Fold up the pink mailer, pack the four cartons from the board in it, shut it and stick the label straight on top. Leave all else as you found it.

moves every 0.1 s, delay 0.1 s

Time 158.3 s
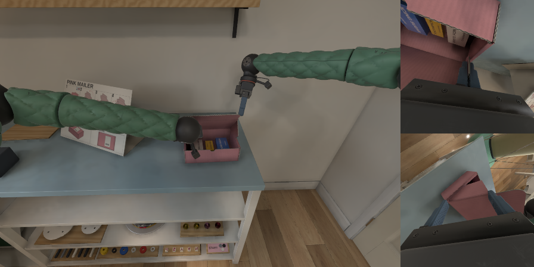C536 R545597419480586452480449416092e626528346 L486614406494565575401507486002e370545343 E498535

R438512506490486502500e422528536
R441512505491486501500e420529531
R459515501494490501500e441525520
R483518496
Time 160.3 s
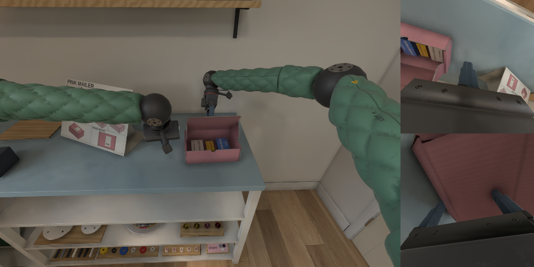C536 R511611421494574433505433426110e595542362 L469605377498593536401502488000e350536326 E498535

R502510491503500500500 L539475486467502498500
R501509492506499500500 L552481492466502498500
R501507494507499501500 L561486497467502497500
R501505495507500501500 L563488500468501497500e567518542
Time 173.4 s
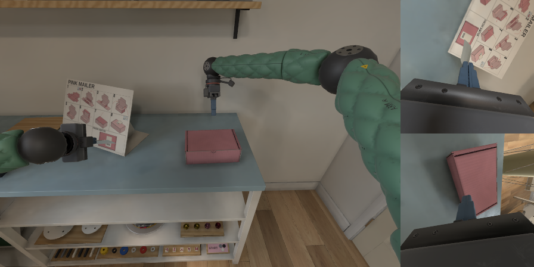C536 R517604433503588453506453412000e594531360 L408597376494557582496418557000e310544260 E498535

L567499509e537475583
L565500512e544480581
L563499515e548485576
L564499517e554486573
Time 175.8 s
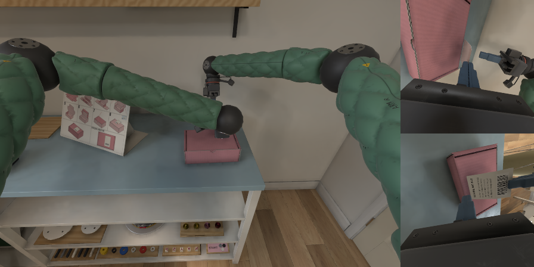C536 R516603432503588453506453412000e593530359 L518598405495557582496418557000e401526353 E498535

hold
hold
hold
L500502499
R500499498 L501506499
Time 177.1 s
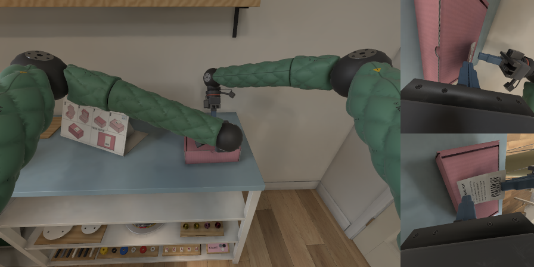C536 R517615421503588453506453412000e601533358 L518611399495557582497418557000e404534355 E498535

R499509493 L499511497
R499507497 L499503498500500500516
hold
hold
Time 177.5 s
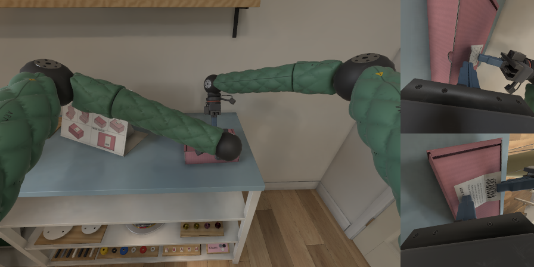C536 R517620418503588453506453412000e603535357 L518617398495557582496418557000e404538356 E498535

hold
L499498498
L500496493
L500493486
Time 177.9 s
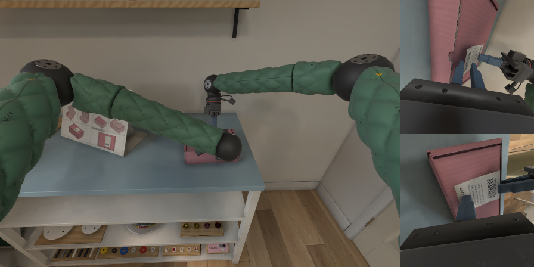C536 R517620418503588453506453412000e603535358 L518617397495557582497418557016e404538357 E498535

L501493478
L501497472e505502501
L501513473e509511503
L500528479e508520505
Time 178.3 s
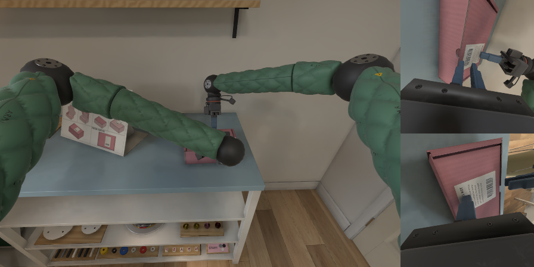C536 R517619418503588453506453412000e603535358 L519615389495557582496418557016e405537357 E498535

L499531491500499500500
R499502498 L498525500
R499502497 L498516505
R499502496 L499506506
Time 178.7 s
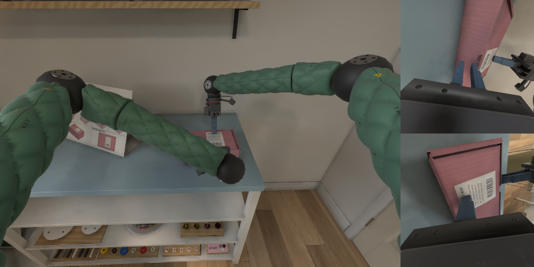C536 R517620418503588453506453412000e602536358 L519628385495557582496418557016e409545359 E498535

R500502492
R500502487 L499500500
R501503479
R501503474e506503498
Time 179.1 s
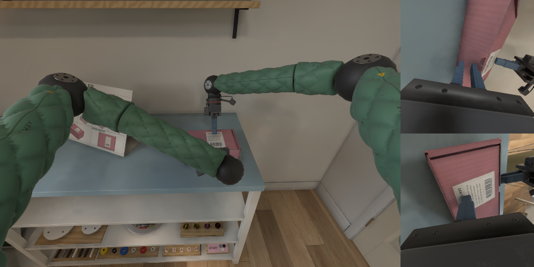C536 R517620416503589454506454412000e604535357 L519630386495557582496418557016e409547358 E498535

R501503470e508502497
R501504468e509503497 L499499501
R501504468e511503496
R501504468
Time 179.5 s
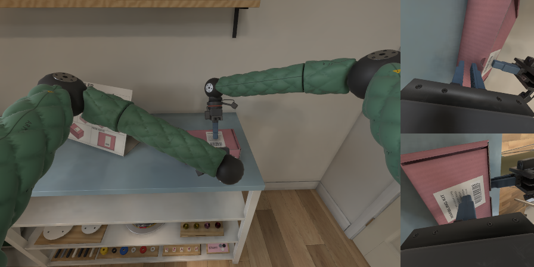C536 R518620406503589454506454411000e610532355 L519629386495557582496418557015e408546359 E498535

R501503471
R501502476
R500493484
R499481494e499494499 L499498500
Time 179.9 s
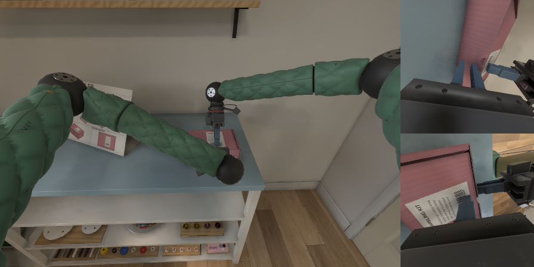C536 R518620395503589454506454411000e616531352 L519629386495557582496418557015e408546359 E498535

R499466505e494488500 L499491489
R500460510500500500540e494488500 L497482479499500500540
R511468511503501502540e505493496 L484475479496498497540
R523479510505502503540e518498491 L469472484493495495540e461488488
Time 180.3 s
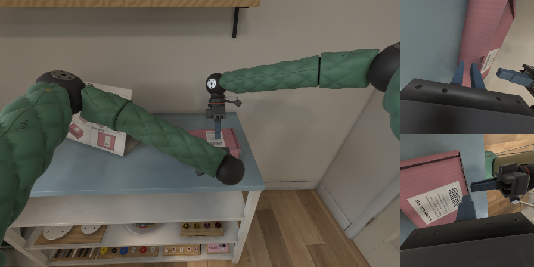C536 R518609396503588453506453412000e616525350 L518626382495558581496418558016e408544358 E498535

R529486509505502504540e524502488 L461473487492494494540e450489483
R529486510506502505540e523502488 L460473488491494493540e448491480
R529486510506502505540e523503487 L459473488491493493540e447492478
R528485509506501504539e521503488 L460472488491493493540e449492475
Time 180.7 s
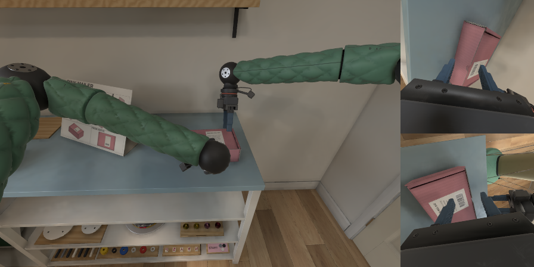C536 R530602401496592461506461408071e628523344 L504615376494567574485426566056e389539352 E498535

R529486509506501504500e521504487 L460473487491494493533e449493472
R529485510506502505500e520504487 L461473488491494494500
R529485510506502505500e519504487 L461472488491494494500
R527487509505501504500e516505489 L464474488492494494500
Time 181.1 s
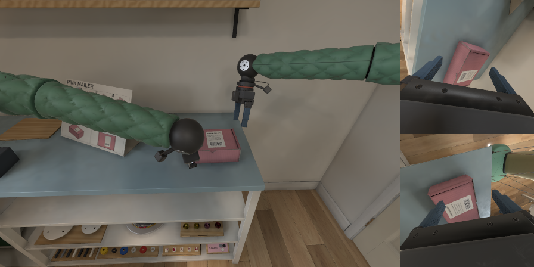C536 R543596405488594469506470405110e640523336 L487604371495577564472438573109e368534340 E498535

R517492505503501502500 L476483492495496496500
L490494497
L499500500
R499499500500500500500
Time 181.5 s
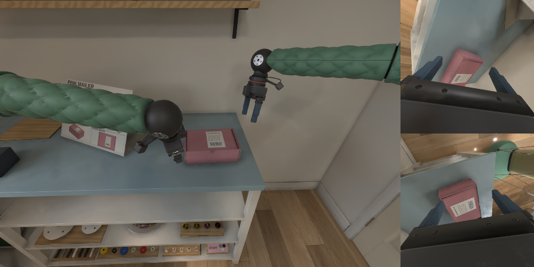C536 R550593408484595474506475404110e646523332 L477597369496582557464445576109e355532331 E498535

hold
hold
L499498498
R498497497 L499498498
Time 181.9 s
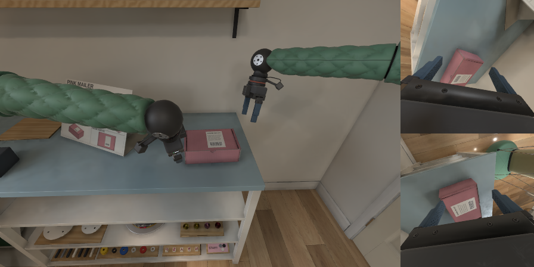C536 R550593408484595474506474404110e646523331 L477597368496582557464445576109e355532331 E498535

R498498498 L499498498
hold
hold
hold
